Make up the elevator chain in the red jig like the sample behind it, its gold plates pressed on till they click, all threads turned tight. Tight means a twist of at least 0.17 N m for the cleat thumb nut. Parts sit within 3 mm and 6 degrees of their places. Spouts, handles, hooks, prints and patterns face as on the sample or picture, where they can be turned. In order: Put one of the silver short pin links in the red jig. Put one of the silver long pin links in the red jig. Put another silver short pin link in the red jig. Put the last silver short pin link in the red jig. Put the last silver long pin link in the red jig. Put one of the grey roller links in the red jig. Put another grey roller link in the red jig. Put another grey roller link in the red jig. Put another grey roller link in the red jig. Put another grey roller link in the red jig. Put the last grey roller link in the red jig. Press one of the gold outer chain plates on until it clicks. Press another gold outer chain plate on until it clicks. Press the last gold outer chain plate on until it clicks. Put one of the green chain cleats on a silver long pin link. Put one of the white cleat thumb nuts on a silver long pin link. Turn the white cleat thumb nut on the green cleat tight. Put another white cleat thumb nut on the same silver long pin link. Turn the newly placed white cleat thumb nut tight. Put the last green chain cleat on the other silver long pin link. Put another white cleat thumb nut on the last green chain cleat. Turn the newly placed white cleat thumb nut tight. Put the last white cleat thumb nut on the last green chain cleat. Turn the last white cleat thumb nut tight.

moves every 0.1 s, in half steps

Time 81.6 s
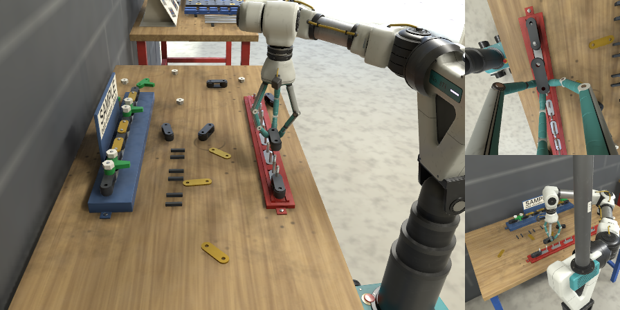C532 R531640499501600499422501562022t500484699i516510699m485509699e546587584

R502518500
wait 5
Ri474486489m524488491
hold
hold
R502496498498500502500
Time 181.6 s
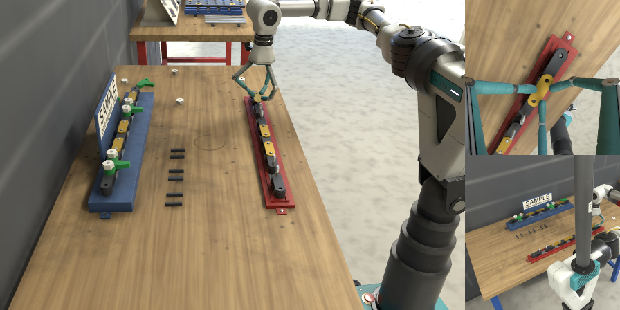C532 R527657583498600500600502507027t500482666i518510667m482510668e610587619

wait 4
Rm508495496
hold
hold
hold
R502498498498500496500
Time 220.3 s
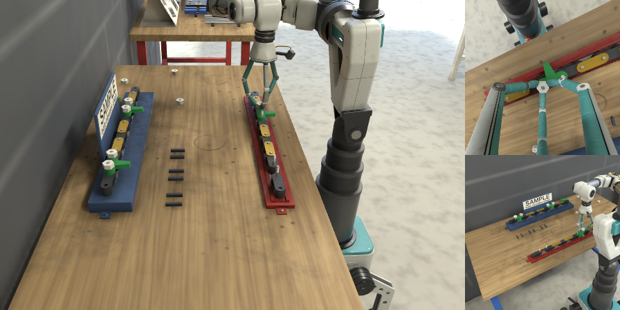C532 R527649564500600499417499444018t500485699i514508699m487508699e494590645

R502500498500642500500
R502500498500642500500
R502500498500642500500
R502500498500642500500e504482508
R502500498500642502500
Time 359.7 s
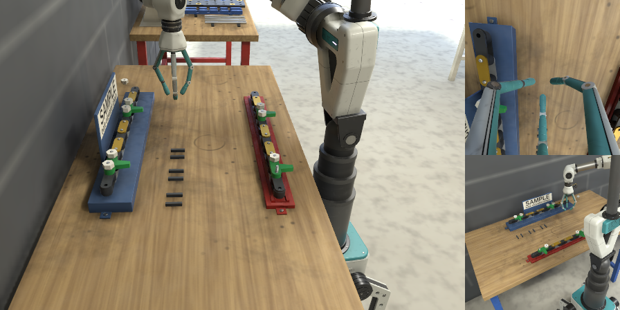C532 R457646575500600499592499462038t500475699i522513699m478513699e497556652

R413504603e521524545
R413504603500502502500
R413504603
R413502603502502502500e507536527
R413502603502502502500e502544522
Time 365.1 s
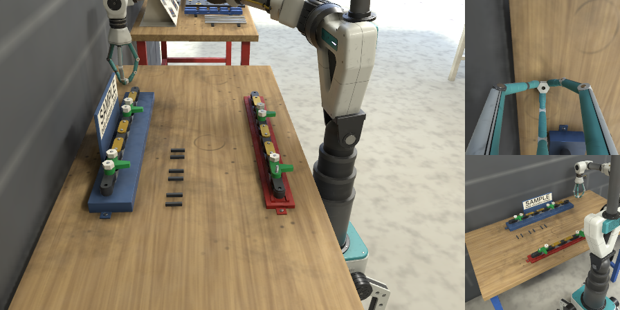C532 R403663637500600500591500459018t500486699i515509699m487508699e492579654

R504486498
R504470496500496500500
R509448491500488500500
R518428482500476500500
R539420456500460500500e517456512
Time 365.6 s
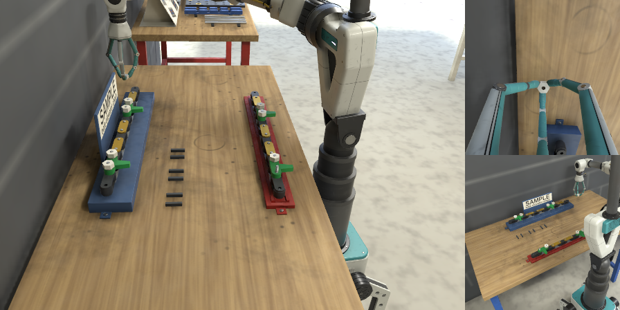C532 R404656636500600500593500464018t500486698i515509699m487508699e493576655

R560422428500442500500
R579440400500422500500
R592460387500408500500
R597476380500398498500
R599482378500392498500
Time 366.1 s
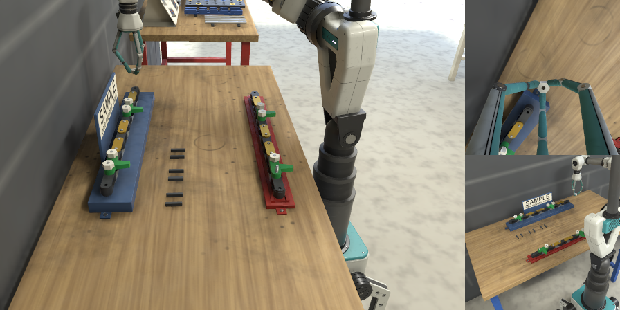C532 R419645617499600500598501519018t500486698i515509699m487508699e499568660

R599484378500390498500
R600486376498390498500e500490496
R599486378498390498500e493490487
R600486376498390498500e488486479
R599486378498390498500
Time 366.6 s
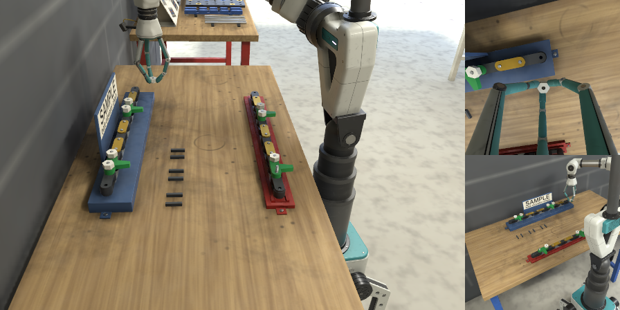C532 R440643591500600500555500584018t500486698i515509699m487508699e498565658

R599486378498390500500
R600488376498390500500m522488490
R600488376500390500500e469486446
R599488378500390498500
R599488378500390498500
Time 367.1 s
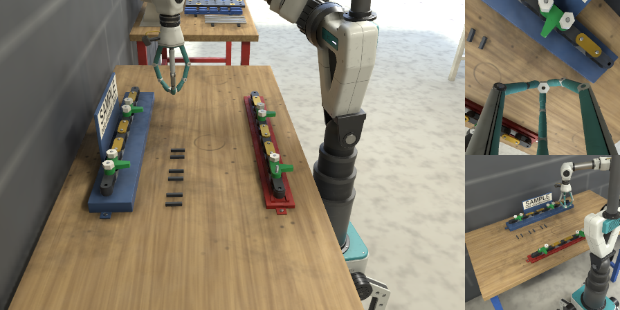C532 R460640566500600500477500597018t500486698i515509699m487508699e492561648

R599488378498390498500
R597488378498390498500e463494414
R599486378498390500500e466492408
R599488378500390500500e467492394
R601488378500390500500e469496390
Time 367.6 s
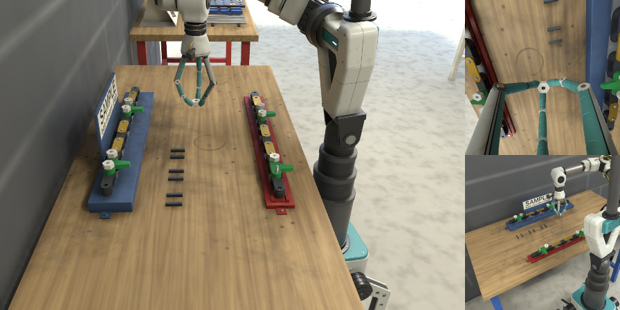C532 R478638543500600500419500558018t500486698i515509699m487508699e485559628

R599488378500390498500e474496383
R600488376498390498500
R600486376498392498500
R599488378498390500500
R599488378498390500500e504504364
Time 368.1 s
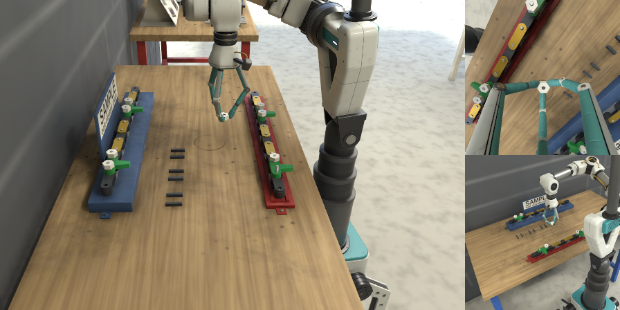C532 R501636515500600501403501474018t500486698i515509699m487508699e481559600

R599488378500390500500e511508362
R599488378500392500500e521512357
R599490378498396500500e529518360
R599496380498402500500i478489491e536516367
R592506389498418500500
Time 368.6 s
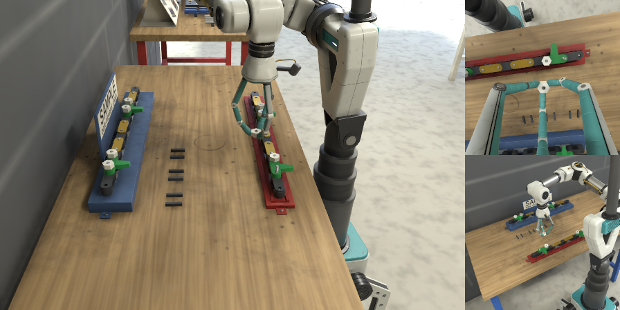C532 R521634489500600501449501414018t500486698i515509699m487508699e485560570

R581520402498434500500
R560536430498454500500
R535544457498470500500
R516538482500484500500
R507526495
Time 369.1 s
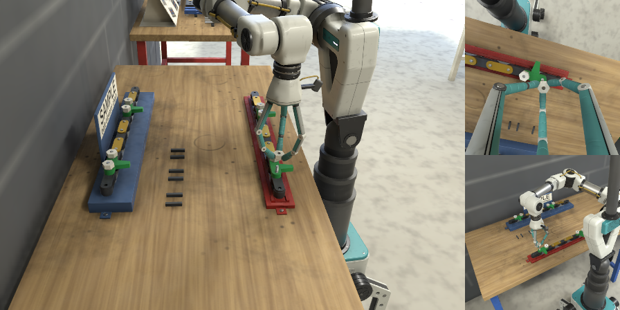C532 R532641475500600501481501402018t500486698i515509699m487508699e491566554

R504514498
R502506500498500500500
hold
hold
hold
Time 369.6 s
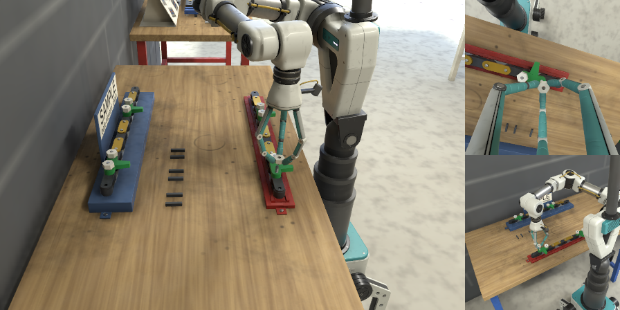C532 R532643475500600500482500402018t500486698i515509699m487508699e491567553

hold
hold
hold
hold
R500500502
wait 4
R502500502t500514495i478487490
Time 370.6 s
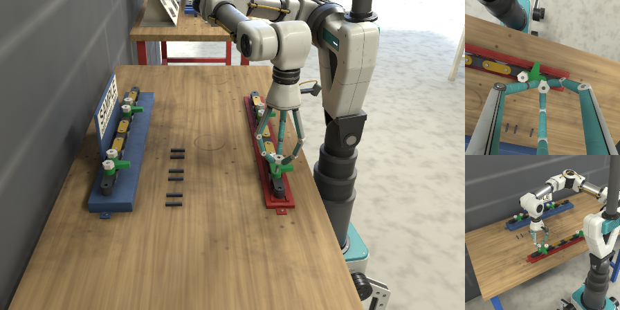C532 R532643475500600500482500402018t500486698i515509699m487508699e491567554

R502502504498500500500
R501504506
R499504506
R500504504
hold
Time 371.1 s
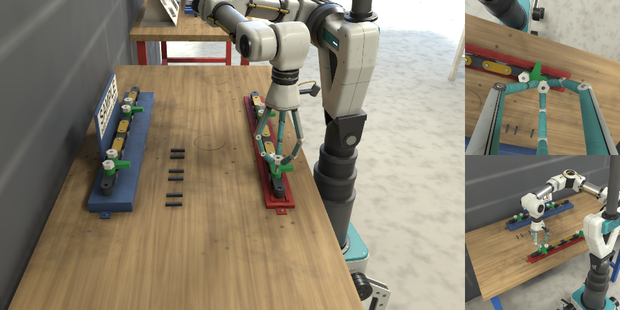C532 R532644476500600499482499402018t500486698i515509698m487508699e490567555

R502504500
R502508498
R502510498
R502512498
R502512500
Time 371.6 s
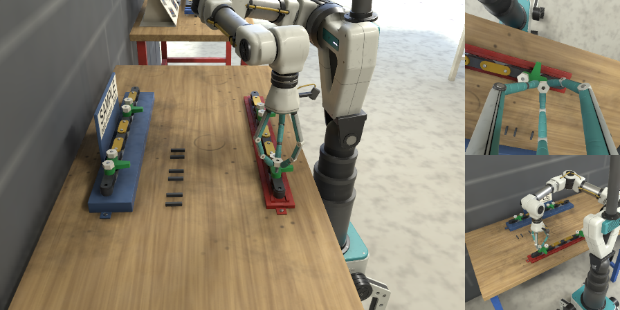C532 R532646476500600499482499402018t500486698i515509698m487508699e490568555

R502514500
R502516500
R502514500
R502512500
R502510500
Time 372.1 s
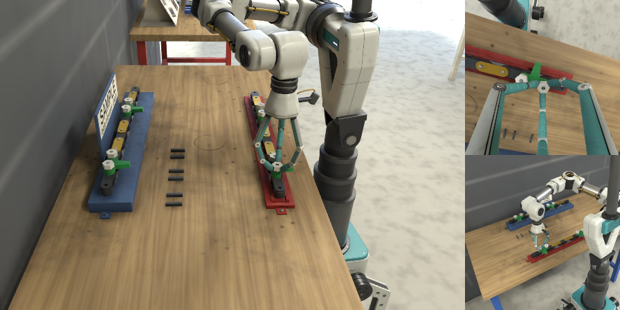C532 R532649476500600499482499402018t500486698i515509698m487508699e489570554

hold
hold
R502502502
hold
Ri478489491m522489491
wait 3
R502502500500544500500
R502502500500590500500e504482502
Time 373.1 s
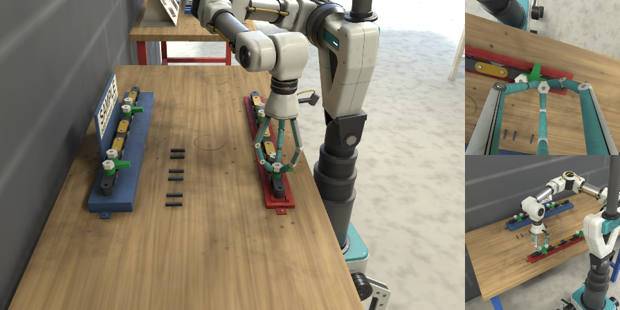C532 R532650476500600499477499403018t500486698i515509698m488509699e489570555

R504502500500626500500
R504502500500636500500t500513496i477489491m521487491
R502502500500640500500
R502502500500642500500e510466501
R500502500500642500500
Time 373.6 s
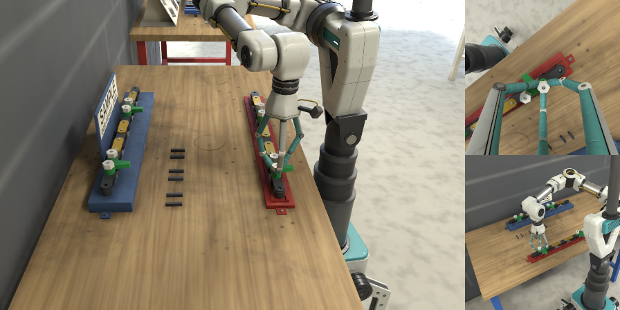C532 R532650476500600499408499461018t500486698i516508698m488508698e491564554

R500502500500642500500
R500502500500642500500i476491491m520487491
R500502500500642502500
R500502502500642502500e521458496
R498502502500642502500
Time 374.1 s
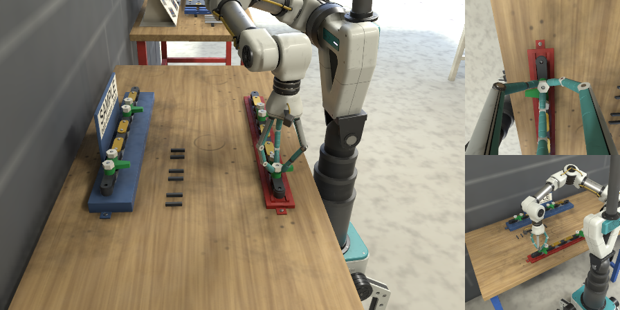C532 R532650475499600500418499558018t500485699i516507698m488507698e495557553

R498502502500642500500
R498502502500642500500
R498502504502642500500e524460497
R498502504502642500500
R500502504502640500500
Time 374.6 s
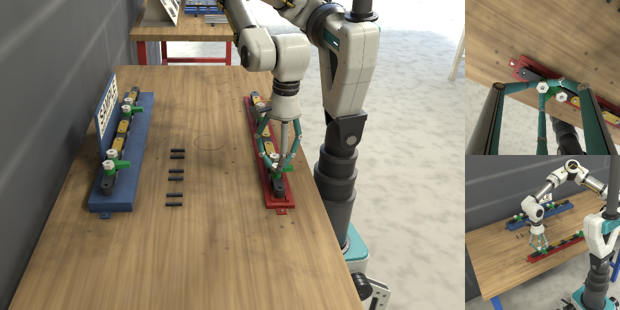C532 R532650475500600501506499600018t500484699i515507698m487506698e500548553

R500502504502640500500t500516495i478493492
R499502506502642500500
R499502506502642500500
R499502506500642500500t500516495i480491492m522490491e540450498
R501502506500642500500
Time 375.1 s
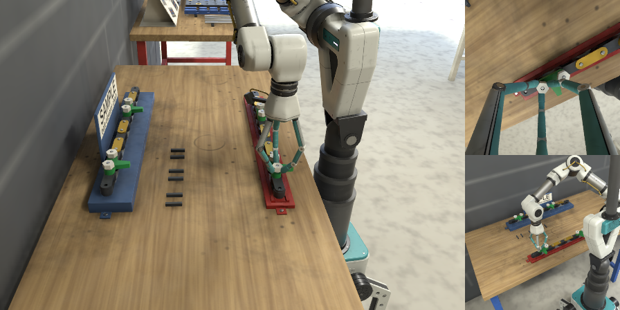C532 R532650475501600501588498548018t500485699i513509698m485506698e506539552

R501500506502642500500
R501500506502642500500i481488492m524491491
R501500506502642500500e535470494
R503500506500634500500
R504502504500596500500
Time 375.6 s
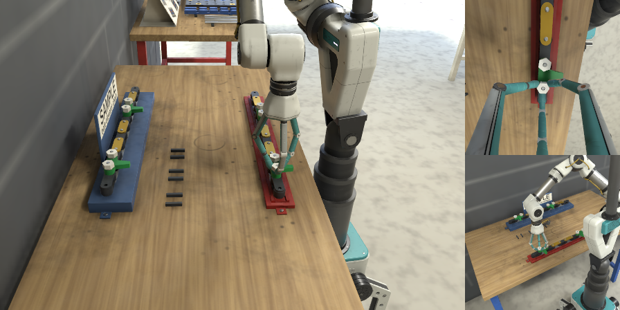C532 R532650475501600500587499451018t500486699i514509698m486507699e515530551

R504500504500552500500
hold
hold
hold
hold
R504502504500496500500t500507498i490493496m512494496
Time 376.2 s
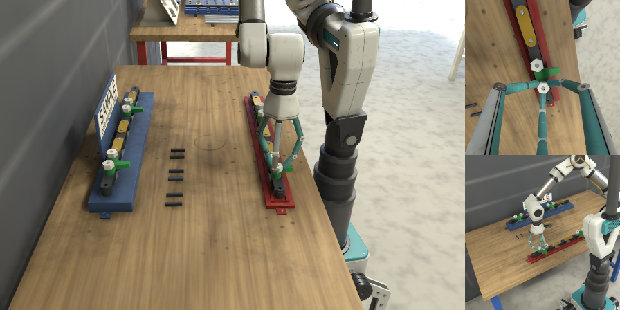C532 R532650475501600499574499433018t500486699i514509698m486508699e518529551

R504502504500490500500t500501500i500500501m500500501
R504500504500474500500t500499500i501500500m499500500
R504500502502456500500t500498500i501500500m499501500
R504502500502424500500t500498499i502500499m500501499
R504500500500394500500t500497500i503501500m500502500
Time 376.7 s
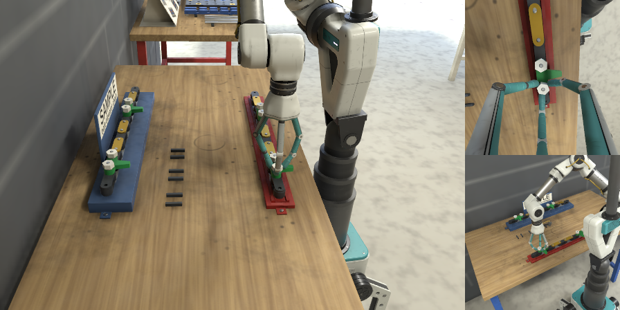C532 R532650476501600500587499452024t500484699i516510699m482509699e515531551

R502498500500374500500t500497500m499502499
R502498500500366500500i501500500
R502498500500364500500t500499500m501502499
R502498500500362500500t500498500
R502498500500362500500m500500501
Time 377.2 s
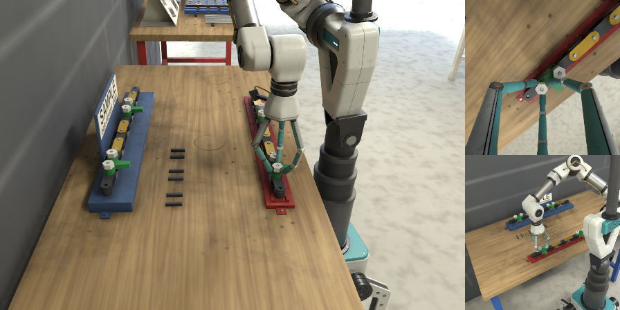C532 R532650476501600501590498543028t500480699i518511698m482511698e505541552

R502498500500362500500t500498501i501501501m499500501
R502498500500364502500t500498501i502501501
R502498500500364502500
R502498500500362502500e476538503
R502500500500362500500
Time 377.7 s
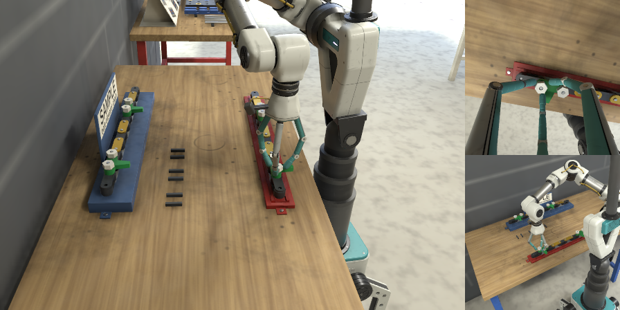C532 R532650476499600501523499597032t500478700i519512699m481511699e498550553

R502500500500362500500
R502500500500362500500
R502498500500362500500
R502498500500362500500e484536502
R504498500500362500500
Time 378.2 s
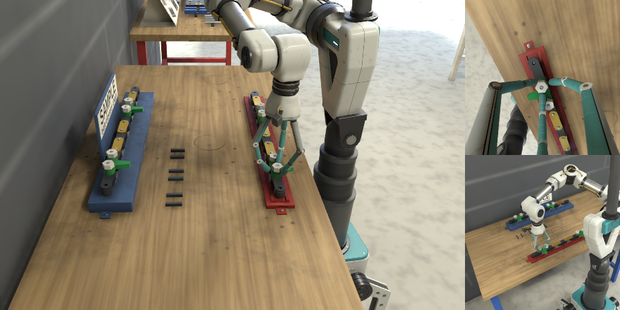C532 R532650476499600500424499565032t500477700i519512699m481511699e494559554

R502498500500362500500
R502498502500362500500
R502500500500370500500
R502500500500408500500
R502500500500450500500
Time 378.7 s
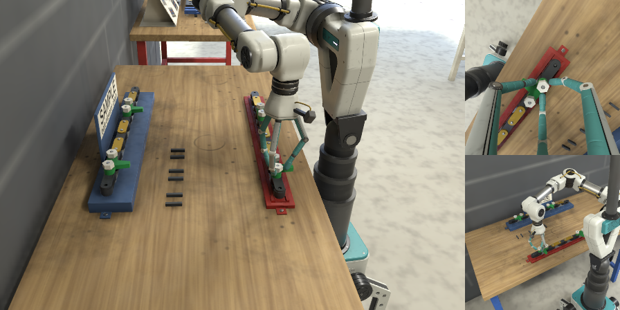C532 R532650476499600499403499478032t500477700i519512699m481511699e491566554

R502498500
hold
hold
hold
Rt500505500i496497500m504498500
hold
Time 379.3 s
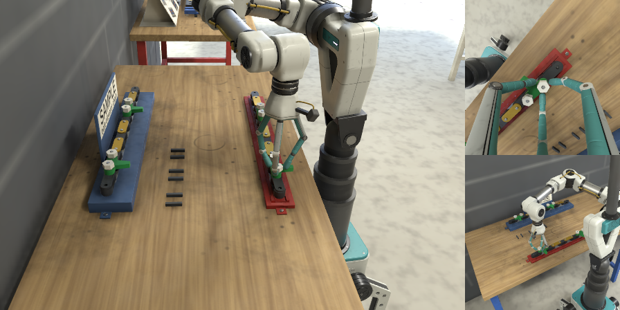C532 R532650476500600499405499470030t500478700i519511699m481511699e491566554

Rt500505500i496497500m504498500
Rt500505500i501500500m504498500
Rt500505500i501500500m504498500
Rt500500499m504498500
Rt500499499m500499500
Rt500509497i491495497m507495497
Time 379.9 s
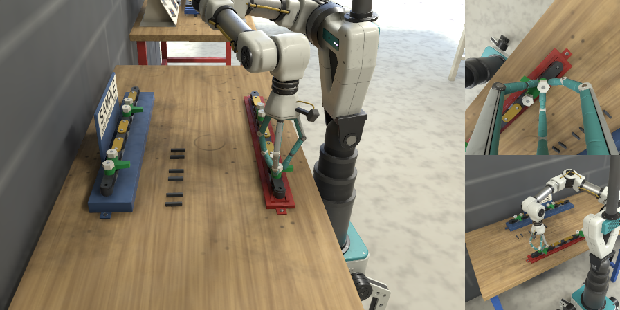C532 R532650476500600499405499470022t500483700i518510700m487508700e491566554

Rt500516496i483490494m515491494
hold
R502498500500522502500m515491494
R500498500500562502500e506478501
R502498498500600500500i484490494
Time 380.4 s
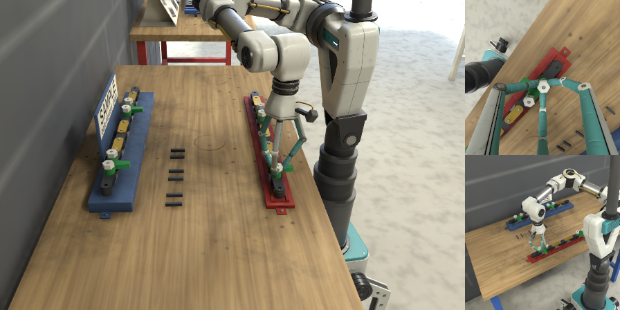C532 R532650476499600499402499482019t500485699i517509699m489508699e491565554

R500498498500622500500
R500498498500630500500t500515495i481490493m516489493
R500498500500632500500t500517494i479489492m518488492
R500498500500632500500t500519493i477488491m520487491e516464498
R498498500500632500500
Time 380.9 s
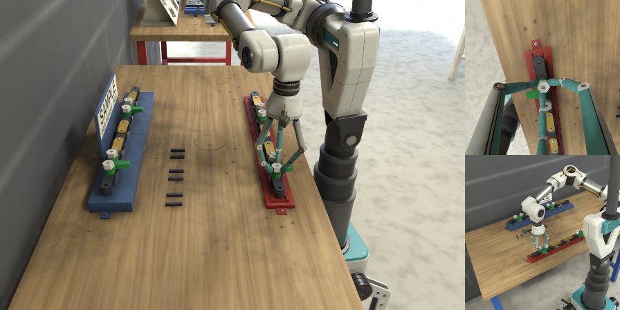C532 R532650476499600500425499566018t500485699i517508699m489507699e494559554

R498498500502632502500
R498498502502632502500
R498498502500632502500
R498498504500632500500
R498498504500632500500e522460500
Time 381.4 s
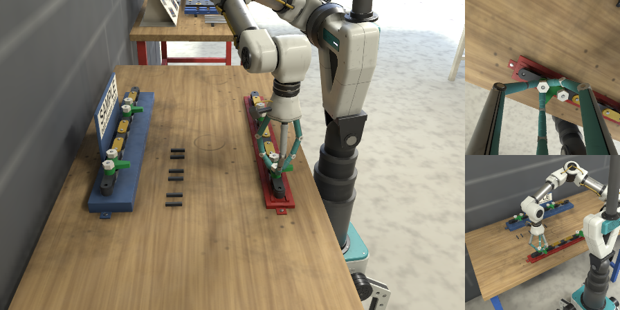C532 R533650475499600501501499600018t500484699i516508699m488506699e498551553

R497498506502632500500
R497498506502632500500i480488491
R499498508502632500500
R499498508500632500500
R499498508502632500500
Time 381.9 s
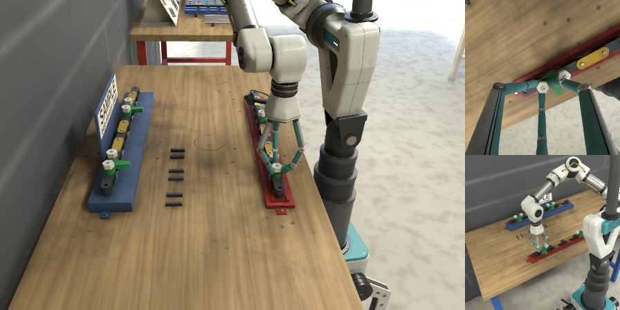C532 R532650475501600501587499549018t500485699i514509699m487506699e503543552

R501498508502632500500i482487492m523489490
R501498508502632500500e545452495
R501498508500632500500
R501498508500632500500i482485492
R503498508500610500500
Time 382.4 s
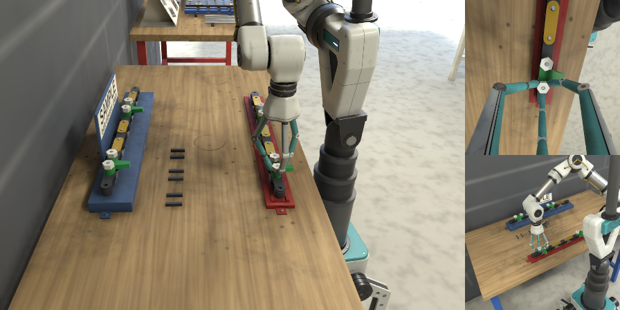C532 R532650475501600500591499458018t500485699i515509699m487507699e513533551

R503498508502570500500
hold
hold
hold
hold
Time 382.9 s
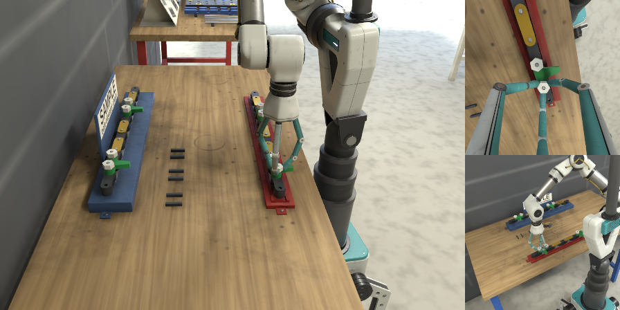C532 R532650475501600500573499432018t500486699i515509699m488508699e516530551

R502498502500500500500
hold
hold
Ri480484491m522486490
R502498502500500500500
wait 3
Rt500517494i481485491m521487490
R504498504500494500500t500508498i491493497m510494496
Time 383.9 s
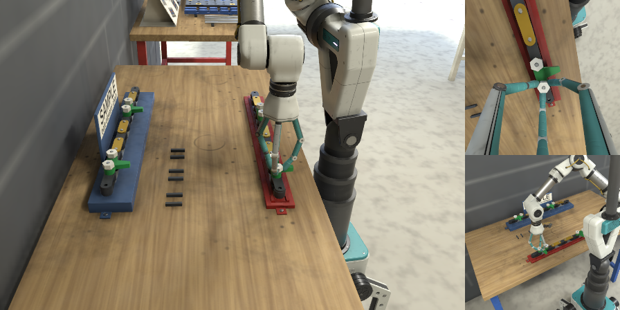C532 R532650475501600500573499432018t500486699i516509699m488507699e517530550

R505498507500486500500t500499500i500500501m500500501
R505498509500472500500i501500500m499500500
R505498507500456500500t500498500i502500500m499501500
R504498504500424500500t500498500i502501499m500501499
R504498502500396500500t500497500i503502500m500502499
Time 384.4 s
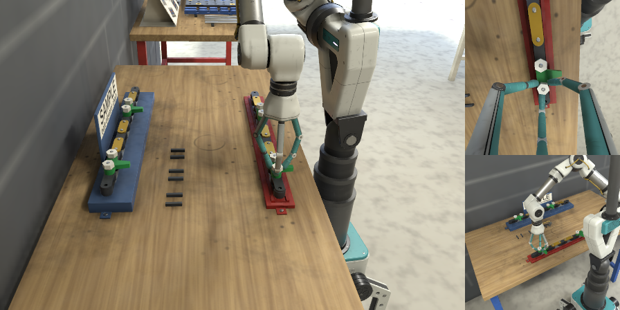C532 R532650476501600500587499451025t500483699i518510700m483508700e513532551

R502498500500378500500t500495500i503502500m498504499
R502498500500370500500i501500500m498504499
R502498500500368500500t500497500m499504499
R502498500500366500500m499501500
R500498500500366502500m500499500
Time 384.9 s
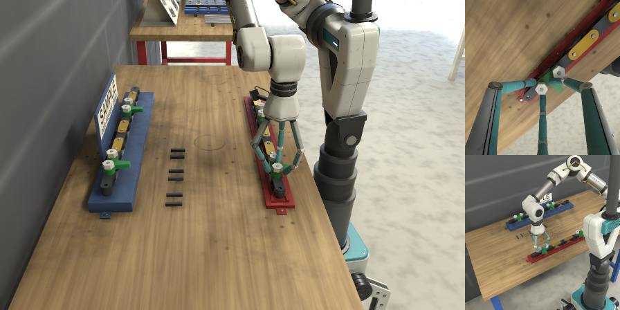C532 R532650476501600501592498540033t500478699i520511699m480513699e504542553

R502498500500366502500m500499501
R502500500500366502500e474540501
R504500500500368500500
R502498500500368500500
R502498500500366500500
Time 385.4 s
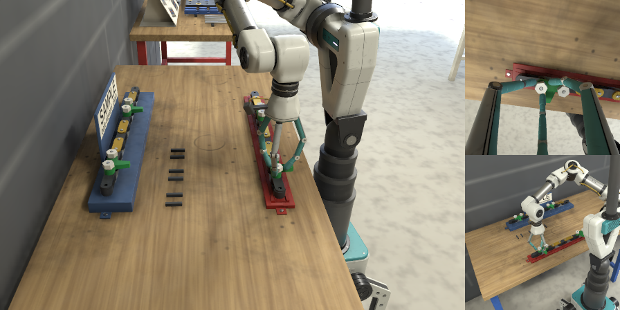C532 R532650476500600501519499598032t500477699i519511699m480512700e498551553

R502498500500366500500
R502498500500366500500e482536502
R502498500500366500500
R502498500500366502500
R502498500500366500500
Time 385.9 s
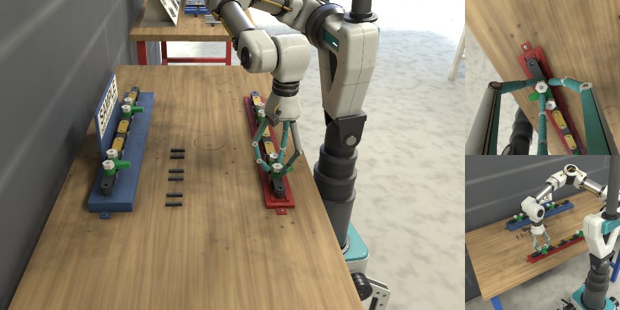C532 R532650476499600500430499571033t500477699i519511699m480512700e494558553

R502498500500366500500
R502500502500366500500
R500500502500366500500e487526507
R502500500500366500500
R504498500500366500500
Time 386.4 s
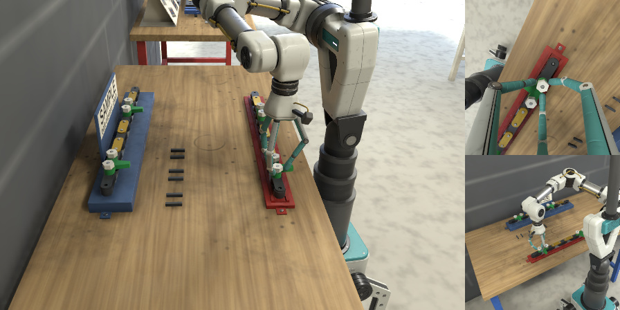C532 R532650476499600499402499482032t500477699i519511699m480512700e491565554

R504500500500366500500
R502498500500366500500
R502498500500368500500
R502498500500374500500
R502498500500410500500
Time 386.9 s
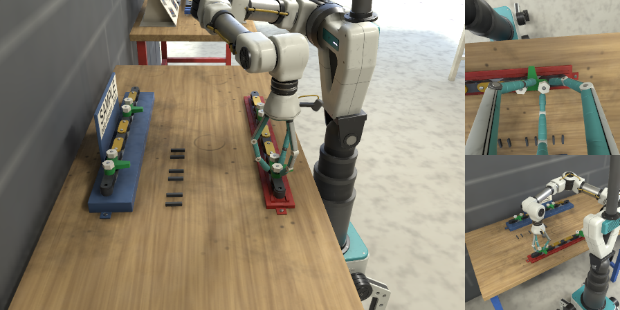C532 R532650476501600499458499409033t500477699i520511699m480512700e489571555

R500500500500450500500
hold
R502498498
hold
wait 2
Rt500502500i498499500m503498500
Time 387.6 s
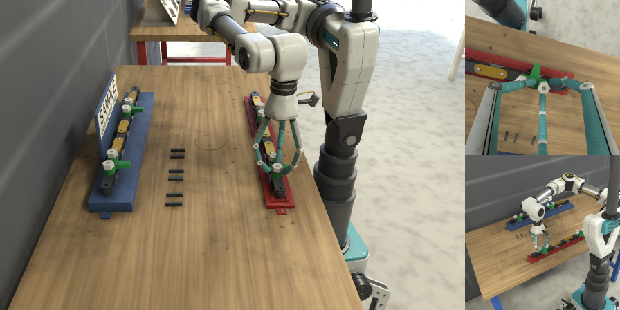C532 R532650476501600499478499402033t500477699i520511699m480512700e489573555

Rt500504500i496498500m505497500
Rt500504500i496498500
Rt500504500i496498500m505497500
Rt500504500i500500499m505497500
Rt500504501i501500500m501500500
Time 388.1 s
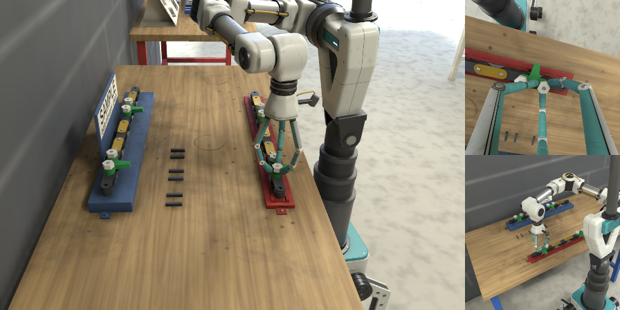C532 R532650476501600499478499402022t500484699i517510699m485508700e489573555

Rt500504500m500500499
Rt500501500
Rt500505498i493496498m510494497
Rt500507497i489494496m514492495
R502498500500508500500t500508497i488494496m514492495
R502498500500544500500t500510496i486493495m516491494
R502498500500588500500t500512496i484492494m518490493
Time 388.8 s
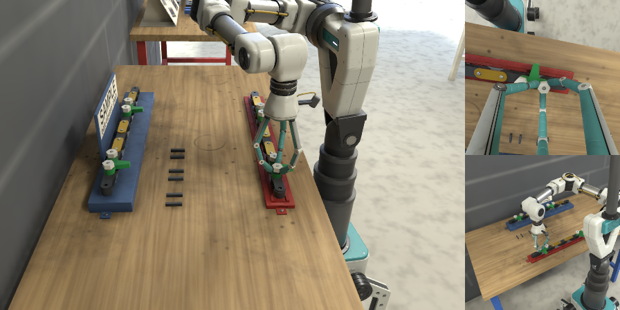C532 R532650476501600499472499404019t500487699i517509699m487508699e489573555

R504498500500620502500t500511496e506474501
R504498500500634502500m516489493
R502498498500638500500i483494494m516488494
R502498498500638500500e510468499
R500498500500640500500
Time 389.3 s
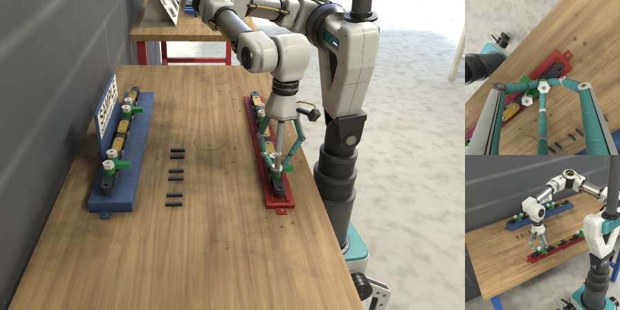C532 R532650476499600499403499474019t500486699i517508699m488508700e490567554

R500498500500640500500t500513496i482494494
R500498500500640500500t500515495i479493493m518488492
R500498500500640500500t500517494i477492492m521486491e514466497
R500498502500640500500i476491491m522486490
R498498502500640502500
